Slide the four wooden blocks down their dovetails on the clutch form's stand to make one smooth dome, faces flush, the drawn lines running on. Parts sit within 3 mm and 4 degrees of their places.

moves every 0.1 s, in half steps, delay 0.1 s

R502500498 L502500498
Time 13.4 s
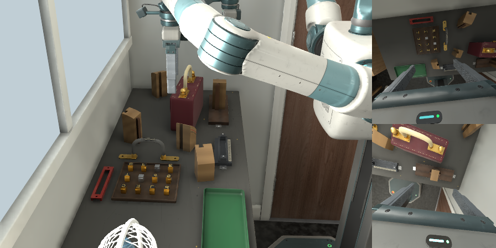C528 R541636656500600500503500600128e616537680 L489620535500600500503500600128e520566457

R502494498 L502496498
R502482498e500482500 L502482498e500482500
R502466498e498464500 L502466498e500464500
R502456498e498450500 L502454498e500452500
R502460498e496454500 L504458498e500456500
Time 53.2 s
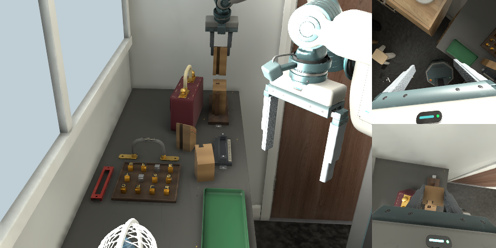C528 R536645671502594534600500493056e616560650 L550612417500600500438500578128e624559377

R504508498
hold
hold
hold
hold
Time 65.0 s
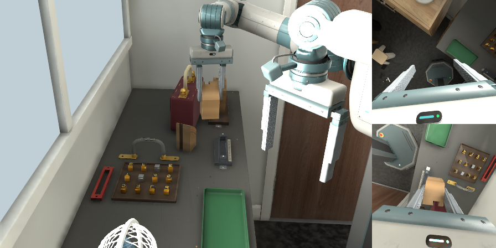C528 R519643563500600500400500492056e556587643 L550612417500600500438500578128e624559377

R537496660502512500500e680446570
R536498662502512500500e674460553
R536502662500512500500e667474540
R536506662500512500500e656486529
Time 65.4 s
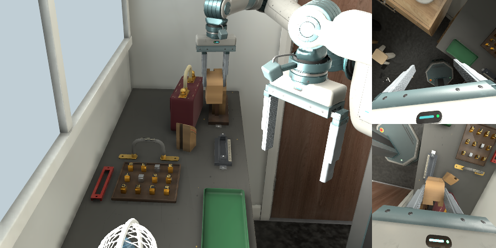C528 R525642590500600500400500499056e585579653 L550612417500600500438500578128e624559377

R535510660502510500500
R535514658502510500500
R532516642502508500500
R528520621502506500500
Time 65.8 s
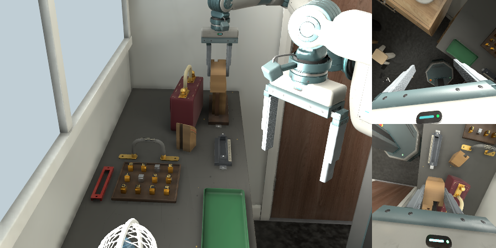C528 R530644616500600499400500505056e607579656 L550612417500600500438500578128e624559377

R522532589502504500500e552516503
R514544560
R507550531
R505548515
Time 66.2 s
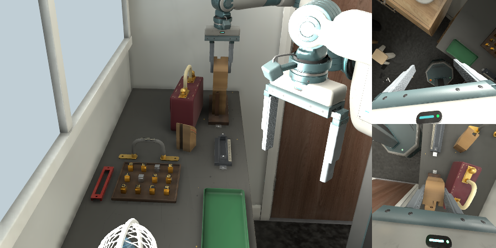C528 R533650630500600500400500507056e614581656 L550612417500600500438500578128e624558377

R504536504
R502524500
hold
hold
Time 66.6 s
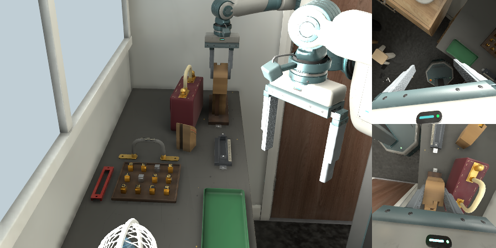C528 R533655632500600500400500507056e614583656 L550612417500600500438500578128e624558377

hold
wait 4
R504502498
R504506498
R504510498
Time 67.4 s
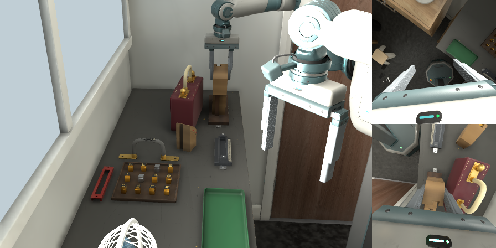C528 R533656631500600500400500507056e614583656 L550612417500600500438500578128e624558377

R502512498
R502512500
R504512504
R503512506
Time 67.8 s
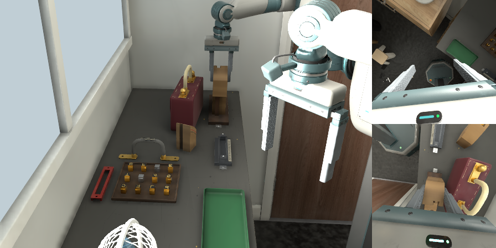C528 R533658631500600500400500507056e614583656 L550612417500600500438500578128e624558377

R503512506
R502512502
R502512500
R502510500
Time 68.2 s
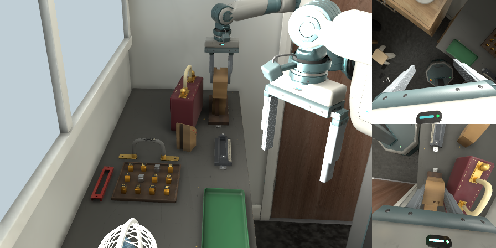C528 R533660632500600500400500507056e614584656 L550612417500600500438500578128e624558377

R504508500
hold
hold
hold
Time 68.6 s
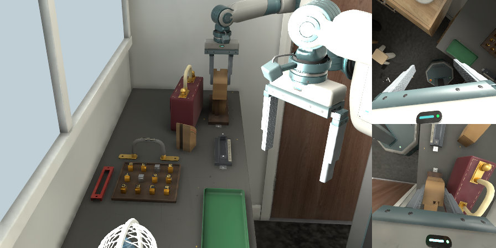C528 R533661632500600500400500507056e614584656 L550612417500600500438500578128e624558377

R502516498e500512502
R502536498
R502566500
R502588500502500500500
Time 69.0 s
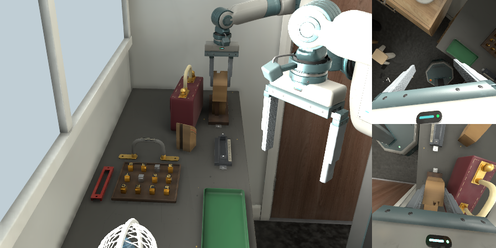C528 R533666632500600500400500507056e613586657 L550612417500600500438500578128e624559377

R502598500e489534505
R502596500
R502578500
R504556500
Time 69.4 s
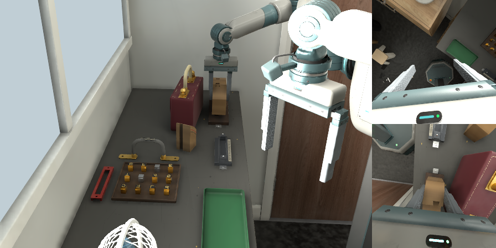C528 R533682632500600501400500507056e610591657 L550612417500600500438500578128e624558377

R504530498
hold
hold
hold
R502502500500500500524
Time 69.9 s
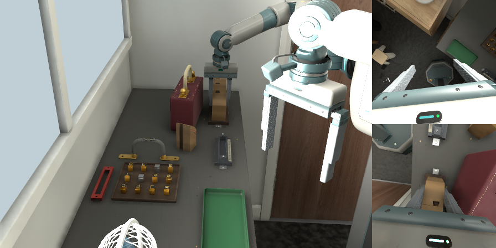C528 R533685632500600501400500507056e610592657 L550612417500600500438500578128e624558377

R502500500
R502484500
R502460498e510490499
R504428498e516478498
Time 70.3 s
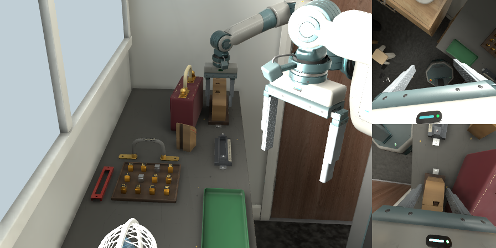C528 R533684632500600501400500507080e610591657 L550612417501600500438500578128e624558377

R505402494e522472498
R503394486
R501402474
R499424452500504500500
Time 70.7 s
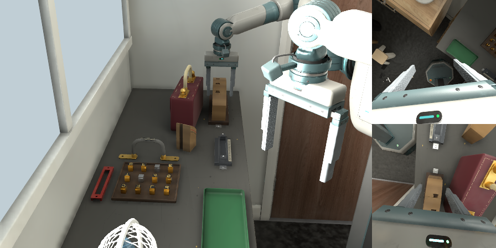C528 R533669631500600501400500507080e613586657 L550612417500600500438500578128e624558377

R495444427498508500500
R486462398498514500500e446490499
R476474375498518500500e414498496
R459482361500522500500e382506493
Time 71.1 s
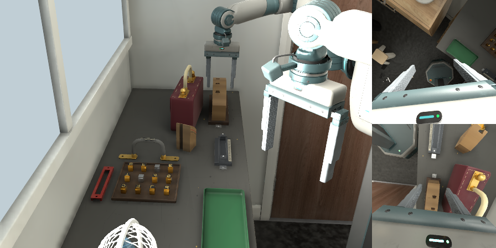C528 R532659619500600500401500512080e605584656 L551612417500600500438500578128e624559377

R443488360500524500500e359506484
R424492368498524500500e344516475
R411496379498524500500e339522464
R398506394498524500500e342528454
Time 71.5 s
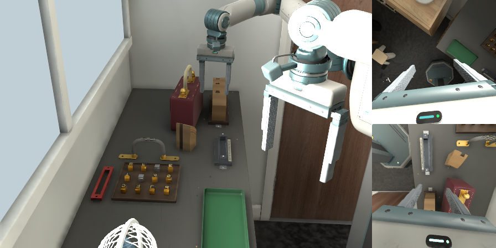C528 R522657597500600501403500525080e581586653 L550612417500600500438500578128e624558377

R393516407498524502500e351532445
R403526428498522502500
R421534448500518502500
R447548471500512502500
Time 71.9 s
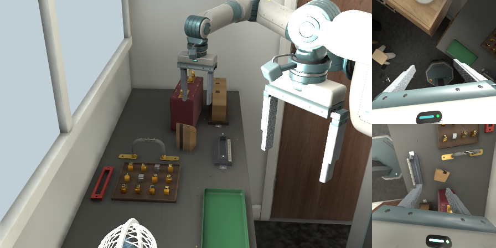C528 R505660582500600500408500538080e559590645 L550612417500600500438500578128e624558377

R470562483500508502500
R487562493500506502500
R496552498
R500536500
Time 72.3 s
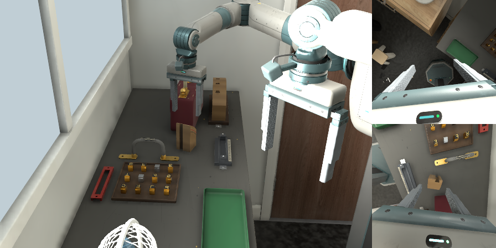C528 R499669579500600500410500543080e554592642 L550612417500600500438500578128e624558377

R502522500
hold
hold
hold
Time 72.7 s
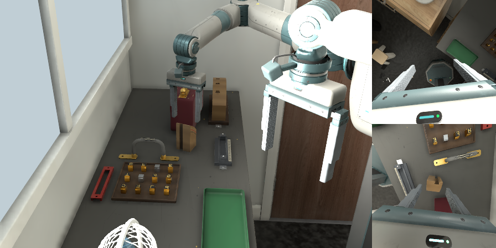C528 R499673579500600500410500543080e554592642 L550612417500600500438500578128e624558377

hold
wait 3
R502512500
R502524500
R502536500
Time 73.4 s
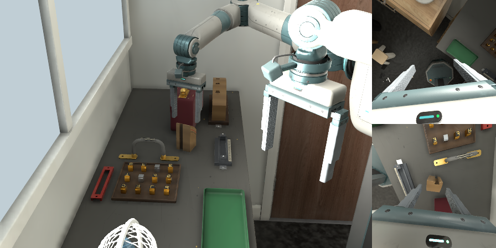C528 R499674579500600500410500543080e554592642 L550612417500600500438500578128e624558377

R502540500
R504542500
R504542500
R502542500500500500500
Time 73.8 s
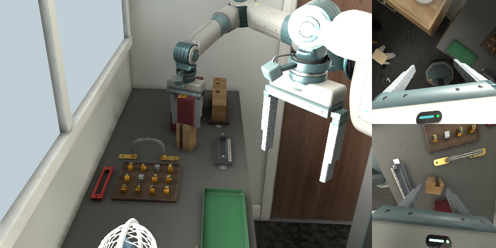C528 R499681579500600500410500543080e553592641 L550612417500600500438500578128e624558377

R502542500
R502540500
R504534500
R504524500
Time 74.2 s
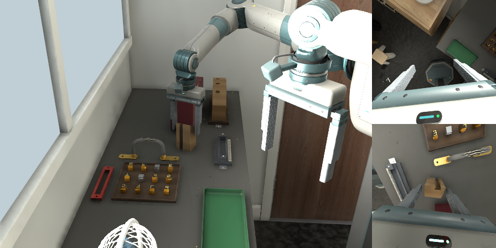C528 R499687579500600500410500543080e551593640 L550612417500600500438500578128e624558377

hold
hold
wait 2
R502500500500500500460
R502500500500500500460
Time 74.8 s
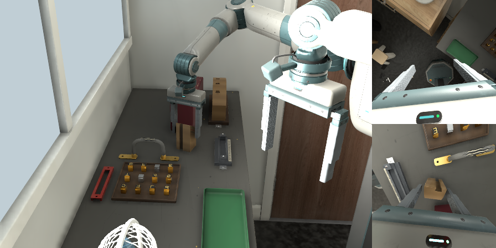C528 R499689579500600500410500543080e551593640 L550612417500600500438500578128e624558377

R502500500500500500460
R502500498500500500460
R502500498500500500490
R502500498500500500490
R502490500500500500490
R502472500
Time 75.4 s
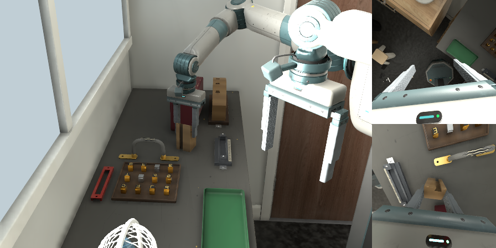C528 R499689579500600500410500543056e551593640 L550612417500600500438500578128e624558377

R502440500e515498510
R502404500e523496514
R502372498e523498514
R502350500
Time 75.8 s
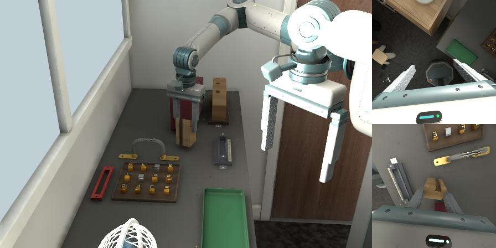C528 R499679579500600500410500543056e554592642 L550612417501600500438500578128e624559377

R506348503500498500500
R511358509500496500500
R520382520500494500500
R533408533500494500500
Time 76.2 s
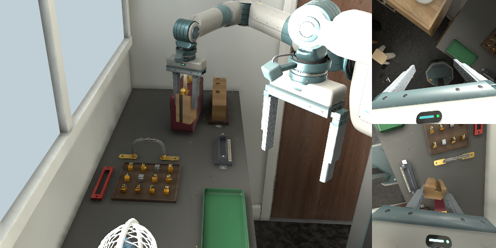C528 R499655580500600500409500542056e557591643 L550612417501600500438500578128e624558377

R549434555500492498500
R567454577500490498500e588488541
R583470600500486500500e624486550
R591482617500486500500e644488550
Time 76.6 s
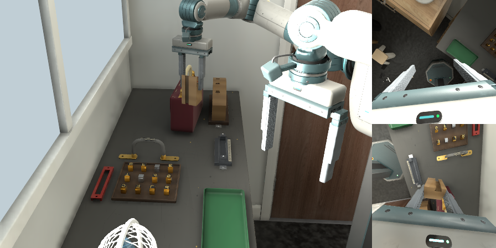C528 R507644589500600500407500537056e570589649 L550612417501600500438500578128e624559377

R592490630500484500500e653488543
R589494637500484498500e655494535
R581496642500484500500e648502525
R572498646502484500500e633504515
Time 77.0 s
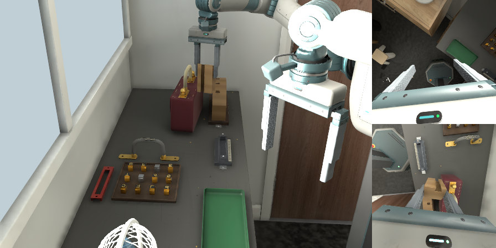C528 R521642610500600499404500529056e595588656 L550612417500600500438500578128e624559377

R564500651502484500500e618506507
R557502654502484500500e600508502
R549504657502484500500e582514500
R541506659502484500500
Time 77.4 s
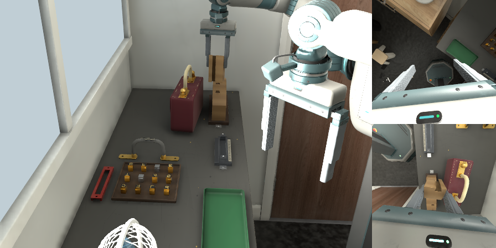C528 R531642635500600499402500520056e613590657 L550612417500600500438500578128e624559377

R531508660502484500500
R522512661502484500500
R515514652502486500500
R509518637
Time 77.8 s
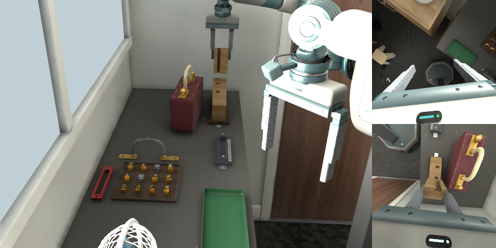C528 R536643661500600499401501511056e619591657 L550612417500600500438500578128e624558377

R503526609504494500500
R501538574
R500546544
R498548520e496530502
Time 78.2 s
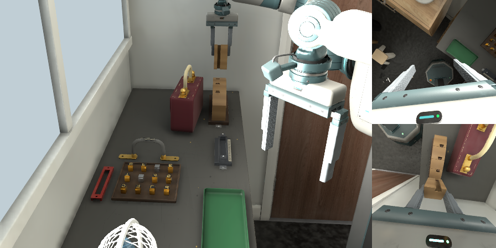C528 R537648678501600499400501508056e618593657 L550612417500600500438500578128e624558377

R499540508e496526502
R500530502e500516500
R500516500e500508500
Re500504500
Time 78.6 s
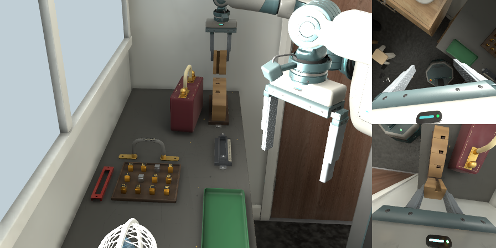C528 R536655680500600500400500507056e617596657 L550612417500600500438500578128e624559377

hold
hold
R502500498
hold
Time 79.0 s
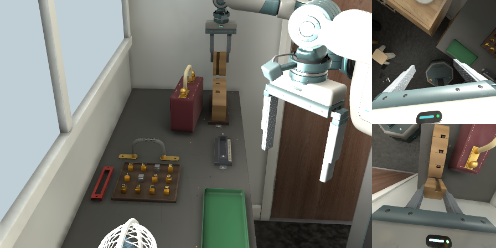C528 R536655680500600500400500507056e617597657 L550612417500600500438500578128e624558377

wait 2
R504502500
R504506498
R506510499
R504512498
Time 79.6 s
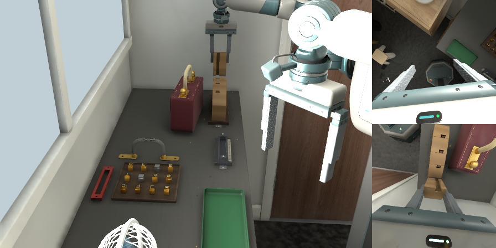C528 R536656680500600500400500507056e618597657 L550612417500600500438500578128e624558377

R504514498
R502514496
R503514494
R503512494
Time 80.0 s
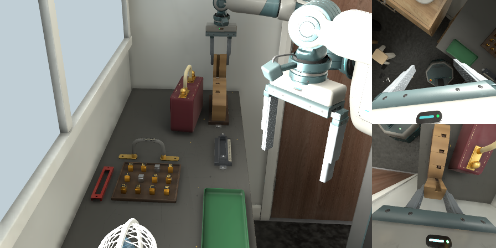C528 R536659680500600500400500507056e618598657 L550612417500600500438500578128e624558377

R504512496
R502512498
R502510498
hold
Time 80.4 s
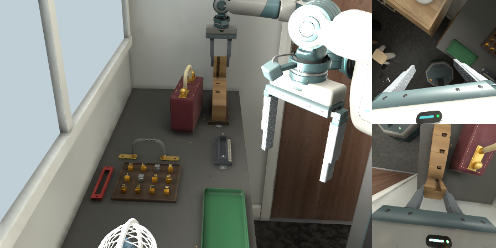C528 R536661680500600501400500508056e618599657 L550612417500600500438500578128e624558377

hold
hold
R502518498
R502538498
R502568498
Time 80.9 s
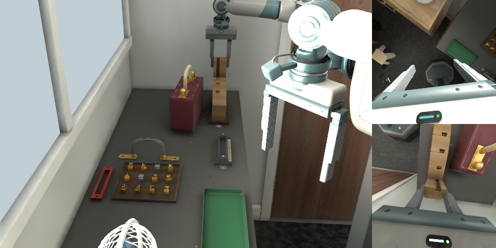C528 R536662680500600501400500508056e618600657 L550612417500600500438500578128e624558377

R502588498
R502598498
R502598498e498546498
R502578498e502542496
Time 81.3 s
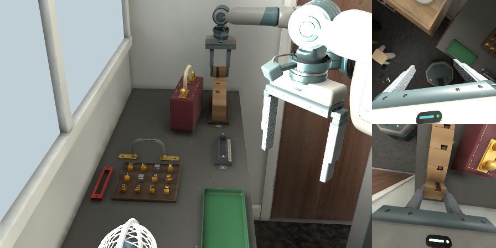C528 R536676680500600500400500507056e618606657 L550612417500600500438500578128e624558377

R502556498
R502530498
hold
hold
